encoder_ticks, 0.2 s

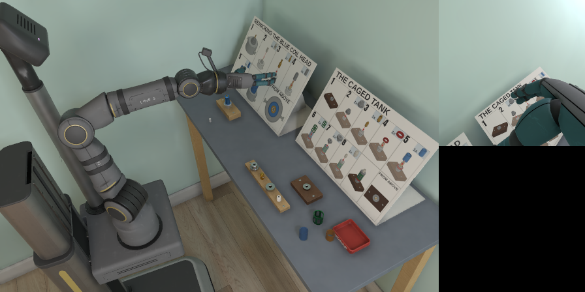R joints 41 -25 43 108 11 15 83, 528 101 1193, 77 55 -33, 59 -81 3, 81, tips 13 -10 103, 20 89 104, 5 90 105. Torso joints 434. Base. Camera 192 -771 1852, 15 69 -71, 94 -32 -10
2520,1761,2536,3278,2173,2220,2991,81,13,-10,103,20,89,104,5,90,105,434,0,0,2048

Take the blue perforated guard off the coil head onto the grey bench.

2302,1871,2421,3236,2153,2232,2754,81,13,-10,103,20,89,104,5,90,105,434,0,0,2048
